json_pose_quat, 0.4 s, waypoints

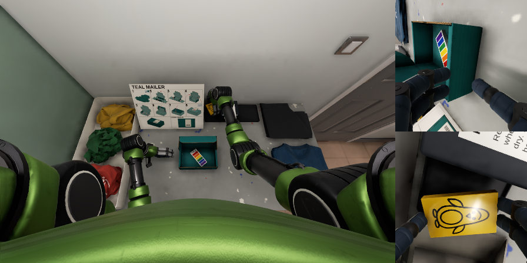R 658 -94 71, -1 2 -100, -92 -40 0, 80, tips 0 -48 145, 12 48 146, -12 48 146. L 331 161 84, 2 -79 -62, -1 62 -79, 26, tips 0 22 146, 12 -21 147, -12 -21 146. Base. Head 0 65. Camera 94 1 903, 42 0 -91, 0 -100 0
{"right": {"position": [0.658, -0.094, 0.071], "rotation": [0.007, -0.836, 0.548, 0.010], "gripper": 0.080, "thumb": [0.000, -0.048, 0.145], "index": [0.012, 0.048, 0.146], "middle": [-0.012, 0.048, 0.146]}, "left": {"position": [0.331, 0.161, 0.084], "rotation": [0.006, -0.009, 0.899, -0.438], "gripper": 0.026, "thumb": [0.000, 0.022, 0.146], "index": [0.012, -0.021, 0.147], "middle": [-0.012, -0.021, 0.146]}, "base": [0.000, 0.000, 0.000], "head": [0.002, 1.131]}

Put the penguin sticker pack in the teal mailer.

{"right": {"position": [0.653, -0.097, 0.114], "rotation": [0.002, -0.850, 0.527, 0.003], "gripper": 0.065, "thumb": [0.000, -0.034, 0.144], "index": [0.012, 0.035, 0.146], "middle": [-0.012, 0.035, 0.146]}, "left": {"position": [0.331, 0.161, 0.083], "thumb": [0.000, 0.023, 0.146]}, "head": [0.001, 1.128]}
